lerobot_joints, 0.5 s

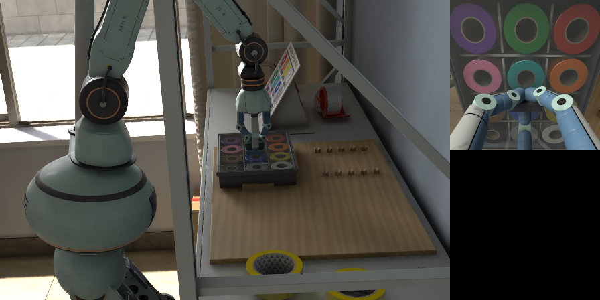R joints 4 9 128 0 36 36, 348 -28 76, 0 -1 -100, 76 -65 1, 9, tips 0 -7 146, 6 3 146, -21 12 146. Torso joints 281. Base. Camera -1 -1599 736, 15 91 -39, 98 -19 -5
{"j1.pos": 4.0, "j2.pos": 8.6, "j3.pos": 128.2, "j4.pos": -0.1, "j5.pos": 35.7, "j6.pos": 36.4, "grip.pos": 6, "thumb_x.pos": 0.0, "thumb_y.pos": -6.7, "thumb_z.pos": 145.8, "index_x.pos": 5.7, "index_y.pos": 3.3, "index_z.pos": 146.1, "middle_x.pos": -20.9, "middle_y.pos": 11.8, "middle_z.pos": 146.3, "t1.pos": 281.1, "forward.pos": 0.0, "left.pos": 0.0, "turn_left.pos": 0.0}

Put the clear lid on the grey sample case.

{"j1.pos": 4.1, "j2.pos": 8.8, "j3.pos": 128.2, "j4.pos": 0.0, "j5.pos": 35.6, "j6.pos": 36.2, "grip.pos": 60, "thumb_x.pos": 0.0, "thumb_y.pos": -53.6, "thumb_z.pos": 146.0, "index_x.pos": 48.1, "index_y.pos": 27.6, "index_z.pos": 145.7, "middle_x.pos": -41.6, "middle_y.pos": 23.8, "middle_z.pos": 146.5, "t1.pos": 281.0, "forward.pos": -0.1, "left.pos": -0.1, "turn_left.pos": 0.0}
